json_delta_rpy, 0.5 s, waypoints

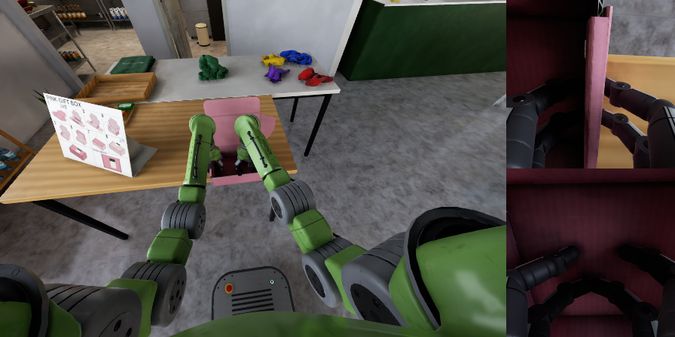R 594 -46 816, 5 1 -100, -3 100 1, 36, tips 19 -17 143, 18 35 144, -18 5 142, -18 -6 142. L 588 121 833, 4 5 -100, -4 100 5, 8, tips 19 12 144, 18 -13 144, -18 -12 144, -18 11 144. Base. Camera 103 -8 1460, 59 -7 -80, -12 -99 0

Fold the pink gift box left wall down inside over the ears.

{"right": {"position": {"x": -1.4, "y": -3.8, "z": -7.2}, "rotation": {"roll": -0.5, "pitch": -0.3, "yaw": -0.2}, "grip": 0.15, "thumb": {"thumb_x": 0.0, "thumb_y": 0.8, "thumb_z": 2.4}, "index": {"index_x": 0.0, "index_y": -17.2, "index_z": 2.4}, "middle": {"middle_x": 0.0, "middle_y": 12.8, "middle_z": 4.9}, "ring": {"ring_x": 0.0, "ring_y": -12.8, "ring_z": 5.1}}, "left": {"position": {"x": 1.3, "y": -0.6, "z": -0.6}, "rotation": {"roll": 0.1, "pitch": 0.1, "yaw": 0.0}, "grip": 0.04, "thumb": {"thumb_x": 0.0, "thumb_y": -2.1, "thumb_z": -0.9}, "index": {"index_x": 0.0, "index_y": 1.0, "index_z": 0.0}, "middle": {"middle_x": 0.0, "middle_y": 1.1, "middle_z": -0.2}, "ring": {"ring_x": 0.0, "ring_y": -1.9, "ring_z": -0.5}}, "base": {"forward": 0.0, "left": 0.0, "turn_left": -0.1}}
